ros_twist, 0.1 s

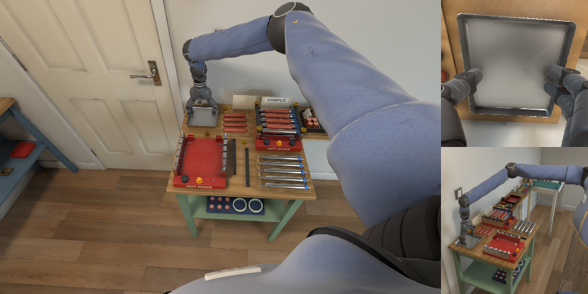R 964 -213 33, -1 0 -100, 38 92 -1, 100, tips 0 -62 177, 15 60 178, -15 61 178. Base. Head -19 51. Camera 131 -30 785, 59 -20 -78, -33 -94 0

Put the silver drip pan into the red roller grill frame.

twist: {linear: {x: -0.002, y: 0.001, z: -0.018}, angular: {x: 0.01, y: 0.02, z: -0.04}}
gripper: {position: 0.101}
thumb: {thumb_x: 0.000, thumb_y: 0.000, thumb_z: 0.000}
index: {index_x: 0.000, index_y: 0.000, index_z: 0.000}
middle: {middle_x: 0.000, middle_y: 0.000, middle_z: 0.000}
cmd_vel: {linear: {x: 0.000, y: 0.000}, angular: {z: 0.00}}
head: {pan: 0.00, tilt: 0.00}
